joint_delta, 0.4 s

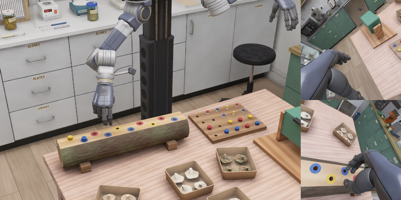R joints 71 56 -50 78 35 -78 13, 512 -554 1021, 0 0 -100, 86 -51 0, 21, tips 15 29 124, 24 65 125, 6 65 125, -10 40 62, -22 40 57. L joints -29 104 62 104 -74 -104 -71, 458 319 1237, 0 0 -100, -100 0 0, 96, tips 15 12 123, 21 -106 124, 4 -106 125, -12 -107 122, -28 -104 102. Torso joints 654. Base. Camera 1801 -1053 1915, -76 40 -51, 47 88 -1

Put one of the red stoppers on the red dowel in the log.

R458461459613483454556501t500500500i500500500m500500500r500500503l500500501 L499499501502501501499500 T501 B500500500
